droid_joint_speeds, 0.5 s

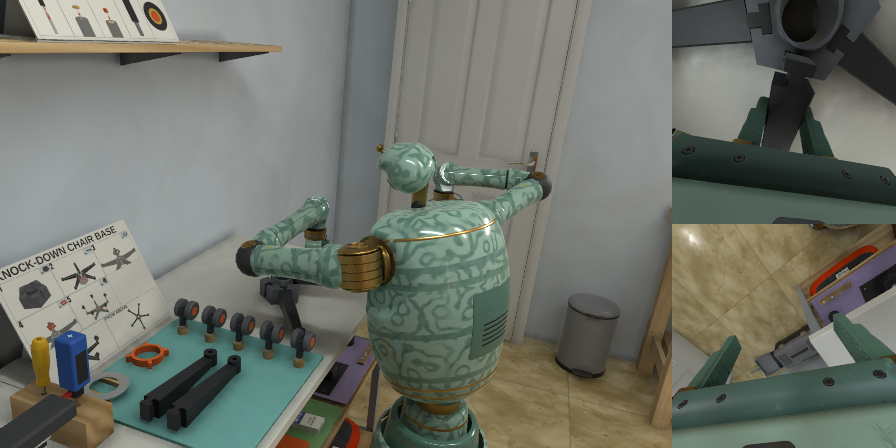R joints 61 113 -36 133 142 -105 60, 328 -428 161, 0 -1 -100, 0 100 -1, 110. L joints 93 18 -74 107 131 -134 -5, 469 40 84, 0 1 -100, 65 -76 -1, 36. Torso joints 188. Base. Camera -636 1159 791, 64 -70 -32, -72 -69 7

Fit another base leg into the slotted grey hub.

[0.00, -0.01, -0.01, 0.00, -0.01, 0.00, 0.00, 0.00, -0.10, -0.01, 0.03, 0.00, -0.06, -0.05, 0.02, 1.00, 0.002, 0.000, 0.000, 0.000]
